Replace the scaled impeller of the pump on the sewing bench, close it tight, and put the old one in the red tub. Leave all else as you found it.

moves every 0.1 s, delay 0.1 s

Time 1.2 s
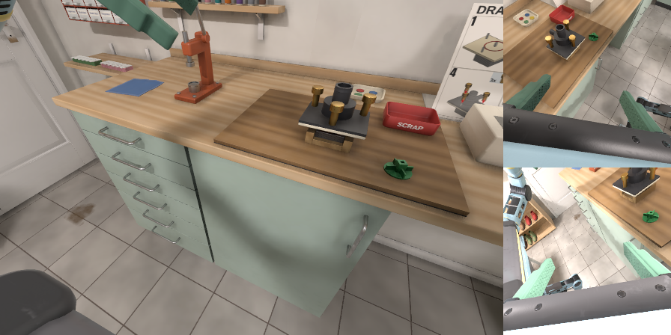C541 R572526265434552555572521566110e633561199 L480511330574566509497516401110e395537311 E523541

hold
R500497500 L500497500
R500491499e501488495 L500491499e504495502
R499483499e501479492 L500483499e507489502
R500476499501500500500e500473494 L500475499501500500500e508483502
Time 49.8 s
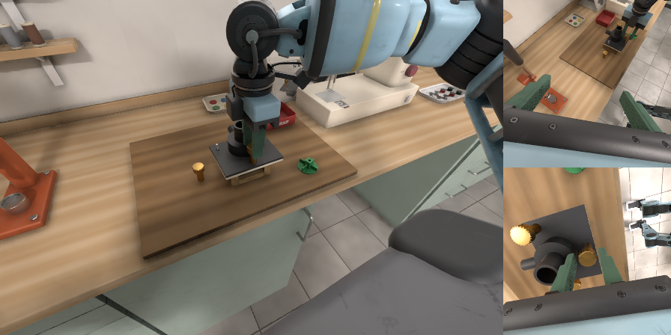C545 R500576337500600500541500409036e577521327 L405511284540566563575516436110e370540209 E471545

hold
hold
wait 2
R500500500500477500490
R500500500500454500500
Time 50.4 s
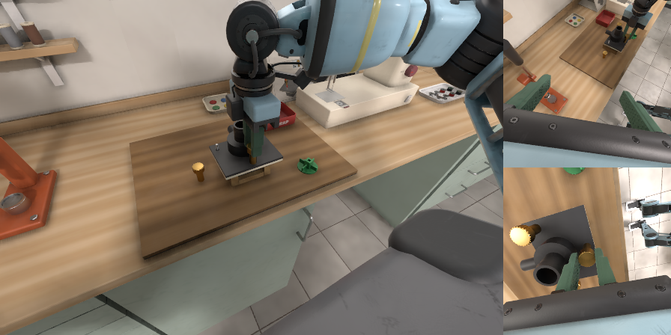C545 R500576337500600500544500410025e577522327 L405511284540566563575516436110e370540209 E471545

R500500501500444500500e501504501
R499500501500444500500
R499500501500444500500
R499500501500444500500
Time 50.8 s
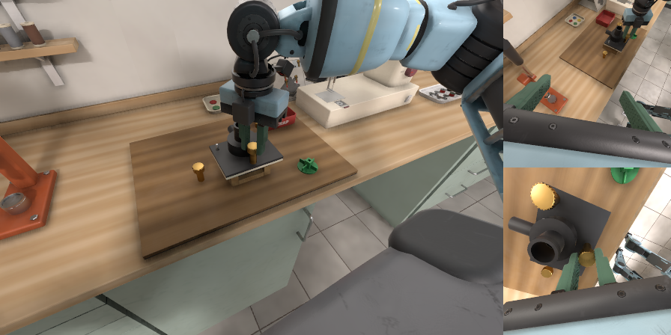C544 R500576337500600500592500461025e577523327 L405511284540566564575516436110e370540210 E471545

R500500501500444500500e500504501
R500500501500444500500
R499500501500444500500
R499500501500445500500
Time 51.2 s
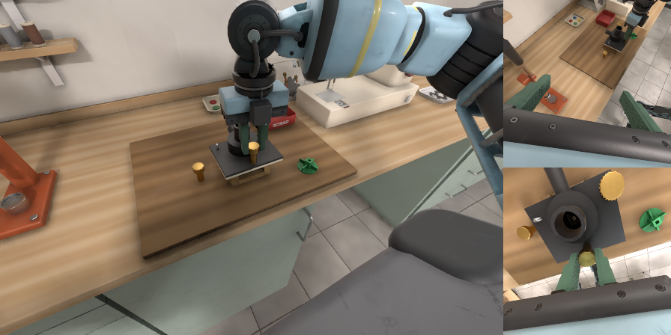C544 R500576337500600500591500542025e577526328 L405511284540566564575516436110e370540210 E471545

R499500501501445500500e500504501
R499500501501444500500
R499500501501444500500
R499500501501444500500e499504501
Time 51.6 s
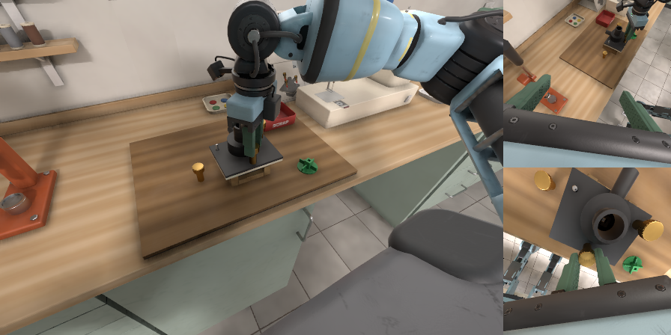C545 R500576337500600500531500595025e577528329 L405511284540566563575516436110e370540209 E471545

R499500501501444500500
R499500501501444500500
R499500501501444500500e501502500
R499500501501444500500
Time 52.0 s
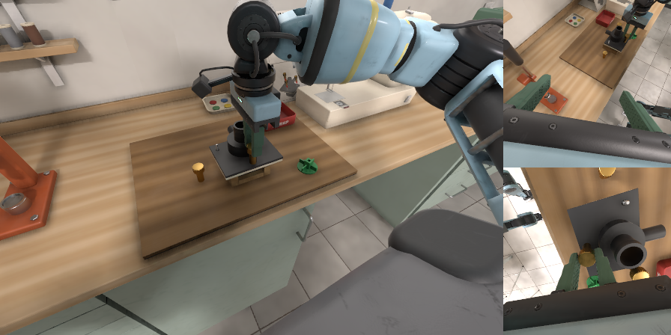C545 R500576337500600500441500581025e576531329 L405511284540566563575516436110e370540209 E471545

R499500500501444500500
R499500500501444501500
R500500500500444501500e501502501
R500500500500444500500
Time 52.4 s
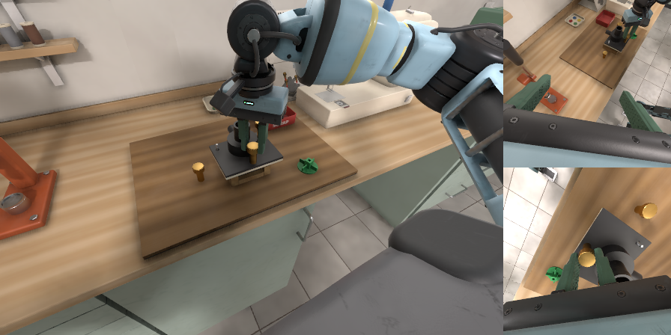C545 R500576337500600500401500511025e576532329 L405511284540566563575516436110e370540209 E471545

R500500500500444500500
R500500500500444500500
R500500500500444500500e501501500
R500500501500448500500
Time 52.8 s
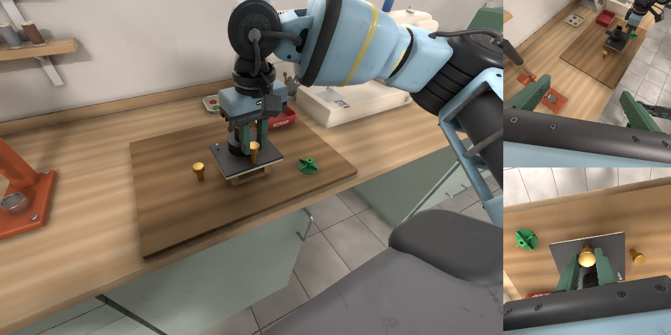C545 R500576337500600500419500442025e576534330 L405511284540566563575516436110e370539209 E471545

R500500501500467500500
hold
R500500501500498500500
hold
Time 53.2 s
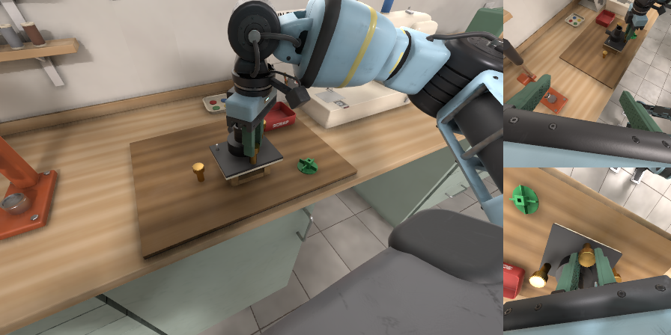C544 R500576337500600500457500410025e576534330 L405511284540566563575516436110e370540210 E471545

hold
R500500501500524500515
R500500500500547500508
R500500500500556500500
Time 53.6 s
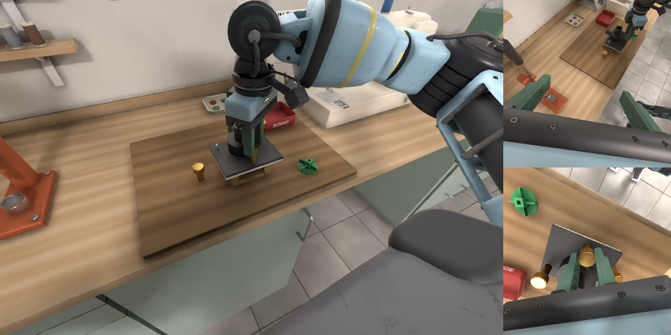C544 R500576337500600500446500416026e576534330 L405511284540566563575516436110e370540209 E471545

R500500500500556500500e502493499
R500500500500556501500
R500500500500556501500
R500500500500556500500
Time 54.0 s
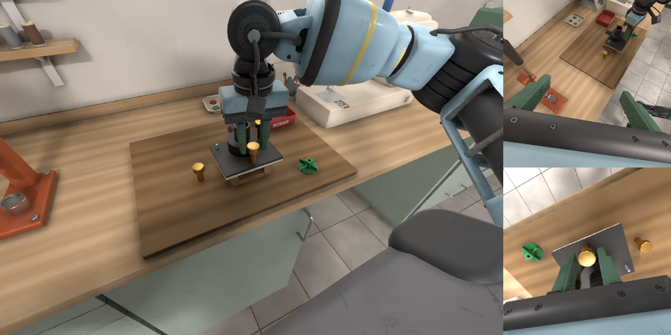C545 R500576337500600500401500483033e576532329 L405511284540566563575516436110e370540209 E471545

R500500500500556500500
R500500500500556500500e501494498
R500500500499556501500
R500500500500556501500
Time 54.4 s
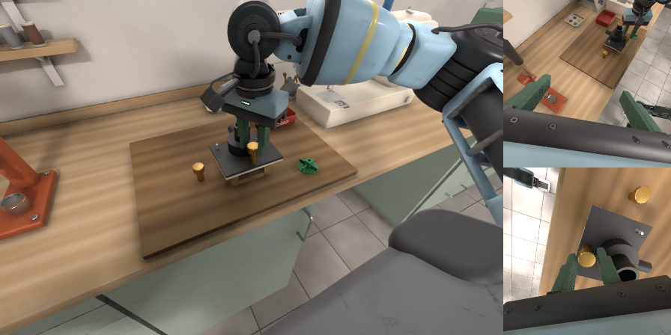C545 R500576337500600501428500570033e577530329 L405511284540566563575516436110e370539209 E471545

R500500500500556500500
R500500500500556500500e499494499
R500500500500556500500
R500500499500556500500
